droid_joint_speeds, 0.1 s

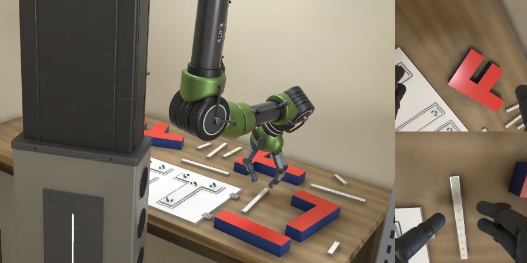R joints 37 -12 100 35 -99 74, 344 -347 58, -2 -5 -100, -32 -95 5, 37, tips 0 -28 145, 12 26 146, -12 26 146. L joints -1 19 87 37 -76 118, 650 142 206, 16 -5 -99, 48 -87 12, 126, tips 0 75 145, 12 -74 147, -12 -74 147. Torso joints 816. Base. Camera -1185 -381 796, 92 14 -38, 18 -98 7

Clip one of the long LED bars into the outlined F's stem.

[-0.01, -0.01, -0.06, -0.01, 0.06, -0.03, 0.70, 0.000, 0.000, 0.000, 0.000, 0.000, 0.000, 0.000, 0.000, 0.000, 0.00, 0.00, 0.00, 0.00, 0.00, 0.00, 0.00, 0.000, 0.000, 0.000, 0.000, 0.000, 0.000, 0.000, 0.000, 0.000, 0.000, 0.000, 0.000, 0.00]
